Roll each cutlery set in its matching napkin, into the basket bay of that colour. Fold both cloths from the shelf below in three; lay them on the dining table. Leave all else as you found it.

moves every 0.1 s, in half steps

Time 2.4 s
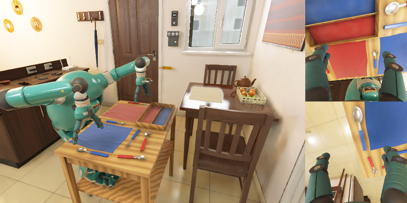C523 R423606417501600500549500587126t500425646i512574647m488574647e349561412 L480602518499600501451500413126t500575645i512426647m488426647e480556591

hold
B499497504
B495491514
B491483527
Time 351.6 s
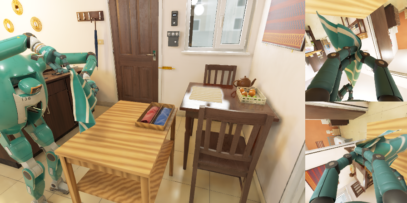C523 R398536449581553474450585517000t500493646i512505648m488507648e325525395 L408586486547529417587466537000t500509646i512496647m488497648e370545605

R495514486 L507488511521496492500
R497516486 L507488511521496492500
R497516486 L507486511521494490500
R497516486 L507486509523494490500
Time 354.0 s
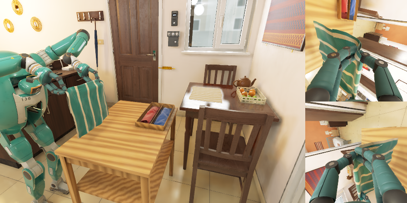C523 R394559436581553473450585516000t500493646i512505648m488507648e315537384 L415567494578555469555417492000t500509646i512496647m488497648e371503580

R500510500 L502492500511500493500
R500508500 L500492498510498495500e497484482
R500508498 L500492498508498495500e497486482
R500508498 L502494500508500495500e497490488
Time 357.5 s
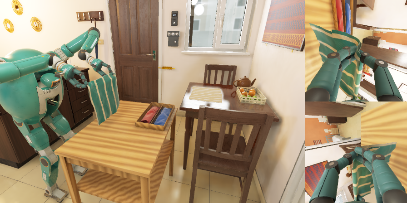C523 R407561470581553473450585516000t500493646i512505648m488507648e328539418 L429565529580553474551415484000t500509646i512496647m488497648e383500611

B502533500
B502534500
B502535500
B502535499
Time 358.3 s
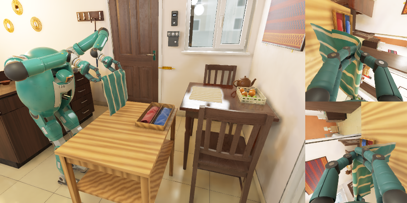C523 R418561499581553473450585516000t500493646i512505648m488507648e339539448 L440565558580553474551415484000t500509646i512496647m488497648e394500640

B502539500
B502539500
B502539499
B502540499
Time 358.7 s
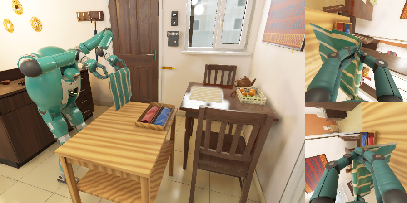C523 R425561516581553473450585516000t500493646i512505648m488507648e345539464 L446565574580553474551415483000t500509646i512496647m488497648e401500656

B502540500
B502540500
B502540500
B502540500
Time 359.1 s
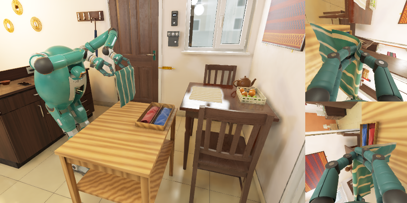C523 R431561532581553473450585516000t500493646i512505648m488507648e352539481 L452565591580553474551415483000t500509646i512496647m488497648e407500673

B502539500
B502539500
B502540500
B502539499
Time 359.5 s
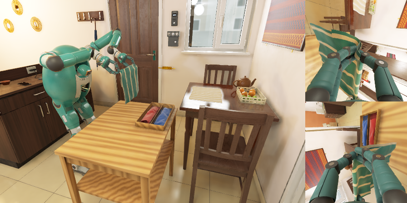C523 R437561549581553473450585516000t500493646i512505648m488507648e358539497 L459565607580553474551415483000t500509646i512496647m488497648e413500690

B502538499
B502538500
B502538500
B502536500
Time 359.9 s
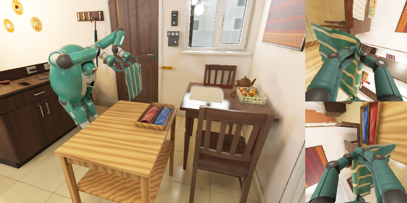C523 R443561564581553473450585517000t500493646i512505648m488507648e364539513 L465565623580553474551415483000t500509646i512496647m488497648e420500705

B502535500
B502535500
B502534499
B501533499
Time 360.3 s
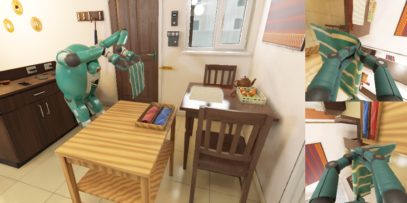C523 R449561579581553473450585517000t500493646i512505648m488507648e369539527 L471565637580553474551415483000t500509646i512496647m488497648e425500720

B501532500
B501530500
B502529500
B502528500
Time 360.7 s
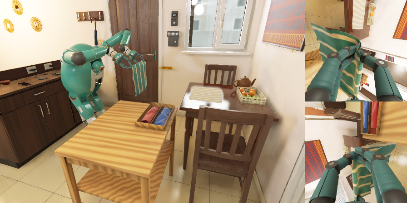C523 R454561592581553473450585517000t500493646i512505648m488507648e374539540 L475565650580553473551415483000t500509646i512496647m488497648e430500732

B501527500
B501525500
B501524500
B501523500
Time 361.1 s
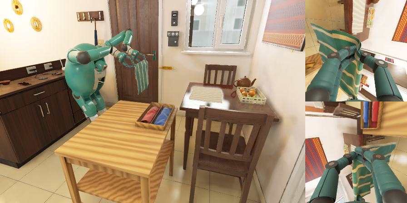C523 R458561602581553473450585517000t500493646i512505648m488507648e378539551 L479565661580553473551415483000t500509646i512496647m488497648e434500743

B501521500
B501519500
B501518500
B501516500
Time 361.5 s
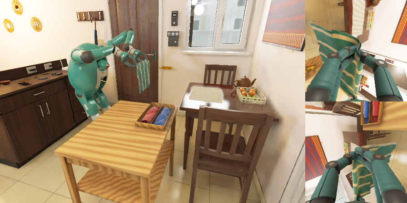C523 R461561611581553473450585517000t500493646i512505648m488507648e381539559 L483565669580553473551415483000t500509646i512496647m488497648e438500751

B501514499
B501512499
B501511500
B500509500
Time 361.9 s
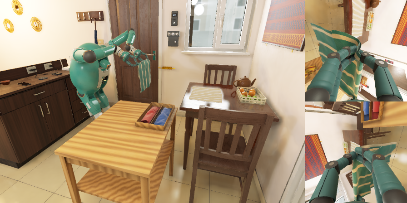C523 R463561616580553473450585517000t500493646i512505648m488507648e383539564 L485565674580553473551415483000t500509646i512496647m488497648e440500756

B500508500
B500506500
B500504500
hold
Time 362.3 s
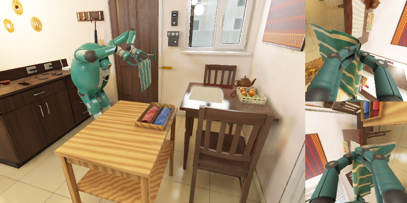C523 R464561618580553473450585517000t500493646i512505648m488507648e384539567 L486565677580553473551415483000t500509646i512496647m488497648e441500759

B501501500
B503502498
B506505495
B509508493
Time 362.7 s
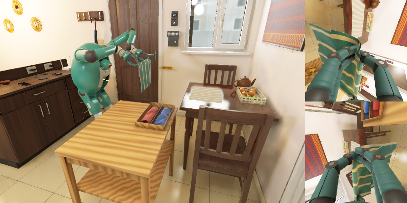C523 R465561618580553472450585517000t500493646i512505648m488507648e385539567 L487565676580553473550415483000t500509646i512496647m488497648e443500759

B512511491
B516514488
B519516485
B521518483
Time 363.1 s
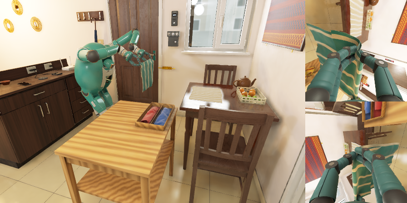C523 R470561617579553469451585519000t500493646i512505648m488507648e389539569 L494565674579553470550415481000t500509646i512496647m488497648e453500759

B524520482
B526523480
B529525477
B532526475
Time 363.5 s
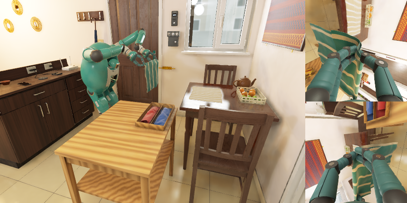C523 R479561615577553464452585522000t500493646i512505648m488507648e395539572 L507565671577553465549415478000t500509646i512496647m488497648e471500757

B534528474
B536530473
B537532471
B539533470
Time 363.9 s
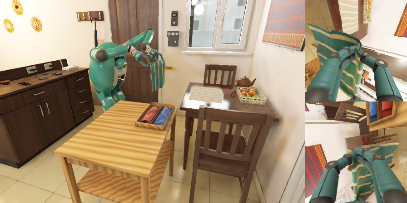C523 R492561611574553458454585526000t500493646i512505648m488507648e404539576 L524565664574553459547415474000t500509646i512496647m488497648e496500753

B541534469
B542535468
B543536466
B544536466
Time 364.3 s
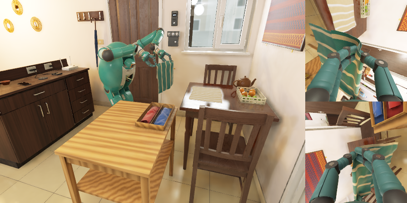C523 R506561605569553451457585530000t500493646i512505648m488507648e415539578 L543565654569553452544415469000t500509646i512496647m488497648e524500746

B545537466
B546538465
B546538465
B545537465
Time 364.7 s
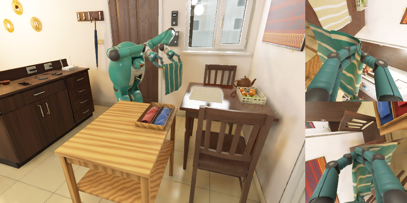C523 R520561597564553444460585535000t500493646i512505648m488507648e427539580 L563565642564553444540415465000t500509646i512496647m488497648e554500735

B545537465
B544537466
B543536467
B543535468
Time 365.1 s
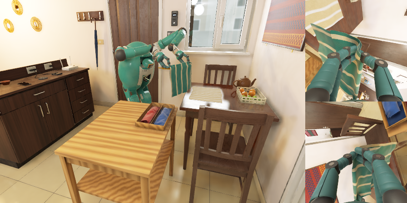C523 R532561588558553438464585538000t500493646i512505648m488507648e439539581 L579565630558553439537415461000t500509646i512496647m488497648e581500722

B542534468
B540534468
B538532470
B537531472
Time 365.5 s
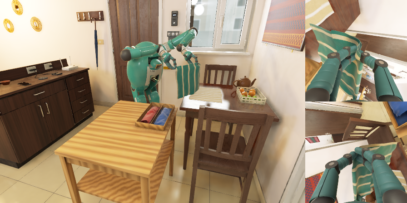C523 R544561577551553432468585542000t500493646i512505648m488507648e449539580 L595565613551553433532415457000t500509646i512496647m488497648e605500707

B535529474
B533528475
B530525476
B527523478
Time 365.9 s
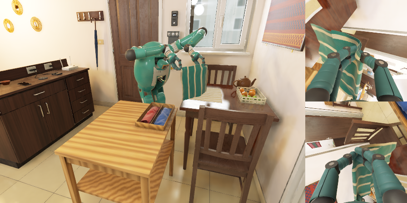C523 R553561569545553428472585544000t500493646i512504648m488507648e458539579 L606565600546553429529416455000t500509646i512496647m488497648e623500693

B525521481
B522520483
B520517485
B517514487
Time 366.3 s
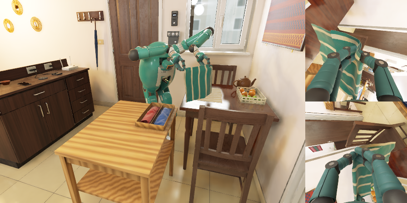C523 R558561562541553426474585546000t500493646i512504648m488507648e464539578 L613565591542553426526415454000t500509646i512496647m488497648e635500682

B514512489
B510509491
B507506494
B504504497
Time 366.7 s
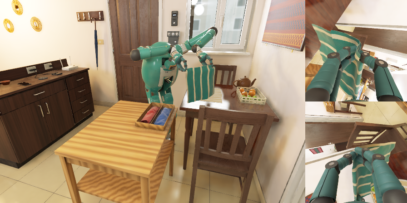C523 R560561559539553425475585547000t500493646i512504648m488507648e467539577 L616565586540553425525416453000t500509646i512496647m488497648e641500677

hold
hold
hold
hold
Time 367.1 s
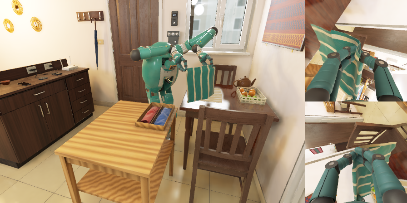C523 R560561559539553425476585547000t500493646i512504648m488507648e468539577 L616565586539553425525415453000t500509646i512496647m488497648e641500677

hold
hold
hold
hold
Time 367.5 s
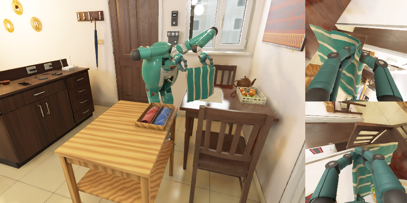C523 R561561559539553425476585547000t500493646i512504648m488507648e468539577 L617565586539553425525415453000t500509646i512496647m488497648e641500677

hold
hold
hold
hold
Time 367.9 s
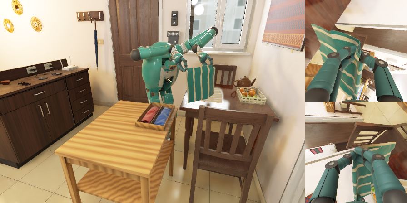C523 R561561559539553425476585547000t500493646i512504648m488507648e468539577 L617565586539553425525415453000t500509646i512496647m488497648e641500677

hold
hold
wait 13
R502500504500502500500 L504500500500502500500
R503500510500504500500 L508500501500504500500
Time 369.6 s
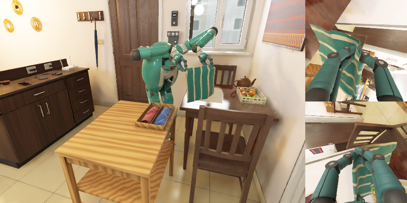C523 R561561559539553424476585547000t500493646i512504648m488507648e468539577 L617565586539553425525415453000t500509646i512496647m488497648e642500677

R507500517500506500500 L514502503500508500500
R512500525500510500500 L520502502500512500500
R515500533500512500500 L526504504500516500500
R515500537500514500500 L528504504500518500500
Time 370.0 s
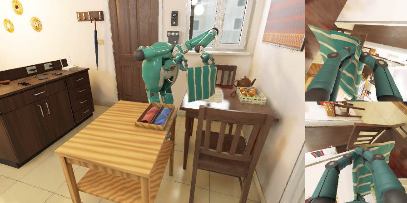C523 R562561563534553422479585548000t500493646i512504648m488507648e476539576 L620565586534553422521415451000t500509646i512496647m488497648e646502683

R515502539500514500500e560486501 L528504504500518500500
R517502539500514500500e561472505 L528504504500518500500
R517504539500514502500e561470509 L527508506500518500500
R517504539500514500500e561470513 L526506504498518500500
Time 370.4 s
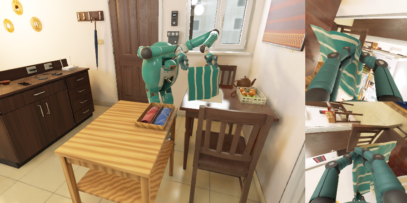C523 R566562573525553419484585550000t500493646i512504648m488507648e490534578 L627566587521553418513415448000t500509646i512496647m488497648e651504693

R517508539502514500500e559470515 L526510504500518500500
R519508539502514500500e560466519 L525510506500516500500
R519506541500512500500e560454525 L523508506500516500500
R517508541500512500500e558450530 L523510506500516500500
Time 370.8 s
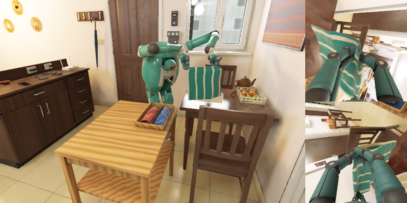C523 R569563581518553417489585552000t500493646i512504648m488507648e503526582 L631568588512553416507415447000t500509646i512496647m488497648e654507700

R517510541502512500500e557454532 L521510508500516500500
R517508541502512500500e555460536 L519510509500514500500
R517508541500512500500e555466538 L519512509500514500500
R517508541500512500500e553472540 L517512509500516500500
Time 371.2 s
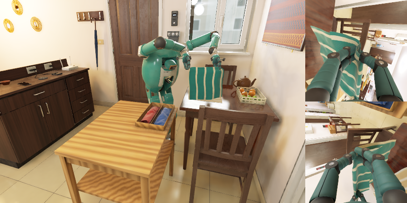C523 R573565591509553415495585552000t500493646i512504648m488507648e515517590 L636571590501553415500415447000t500509646i512496647m488497648e655508705

R517512541502512502500e551480538 L517514511500514500500
R517510541502512500500e549480542 L515510509498514500500
R517516541502510500500e547486542 L515516511500512500500
R519514539500510500500e546484545 L515516511500512500500
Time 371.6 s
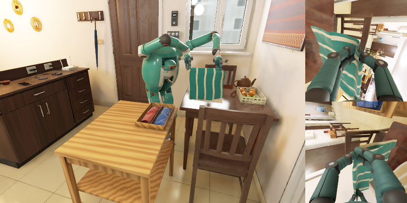C523 R577568600501553415499585553000t500493646i512504648m488507648e526513599 L639574593492553416495415447000t500509646i512496647m488497648e656509708

R517516539500510500500e544486547 L513518511500512500500
R517520539500510500500e542488547 L513522511500512500500
R517518537500508500500e538486549 L513520511500512500500
R515522537502508500500e536492547 L511526513502510500500
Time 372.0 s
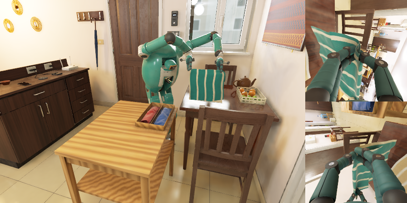C523 R580573609495553415503585553000t500493646i512504648m488507648e536510610 L642579595484553417490415448000t500509646i512496647m488497648e656509708

R515520537502508500500e534492549 L509522513500510500500
R515524535500508500500e534496551 L509526513500510500500
R515522533500508500500e530494552 L509522513500508500500
R512516527500506500500e524492546 L507518511500506500500
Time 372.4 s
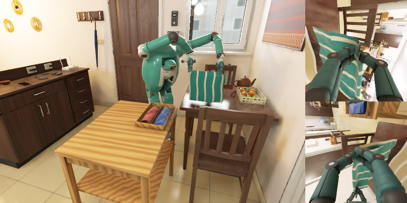C523 R584577616489553416506585553000t500493646i512504648m488507648e543508621 L644584598478553418486415449000t500509646i512496647m488497648e657511709

R508512519500504500500e515494533 L503514508500504500500
R503508512e508494521 L502510504
Re503494512
R500504500502500500500
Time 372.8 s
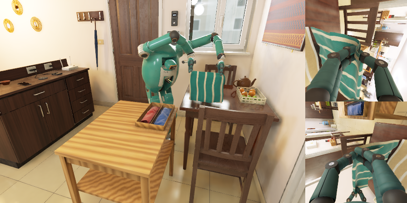C523 R584579619488553416507585552000t500493646i512504648m488507648e545507627 L644586599476553419486415449000t500509646i512496647m488497648e657513709

hold
hold
hold
hold
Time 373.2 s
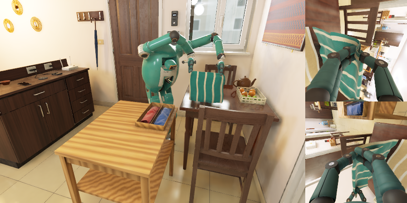C523 R585579619488553416508585553000t500493646i512504648m488507648e545507626 L644586599476553419486415449000t500509646i512496647m488497648e657513709

hold
hold
hold
hold
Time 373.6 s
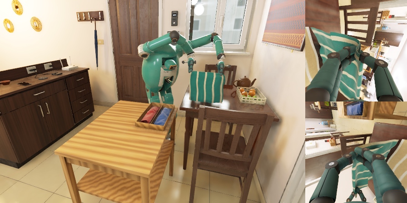C523 R585579619488553416507584553000t500493646i512504648m488507648e545507626 L644586599476553419486415449000t500509646i512496647m488497648e657513709

hold
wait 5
R500500498e500494506 L498502498500502498500
R498502494e501490512 L498504494
R495504490498500500500e499488510 L495508490
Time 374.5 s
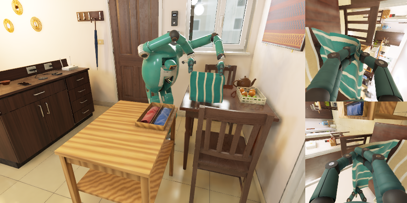C523 R584579618488553416508585553000t500493646i512504648m488507648e545506627 L644586598476553419484415449000t500509646i512496647m488497648e657513708

R495506486e496488506 L495508484
R493514483 L493518483
R492510479 L492512479
R492516479 L494520480
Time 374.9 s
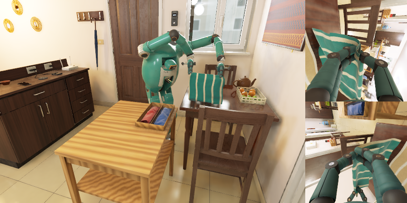C523 R583582614488553416507585552000t500493646i512504648m488507648e544505627 L642590594476553419484415449000t500509646i512496647m488497648e658516705

R492516481 L494518480
R494516480 L494518480
R494516480 L494518480
R495518482 L494520480
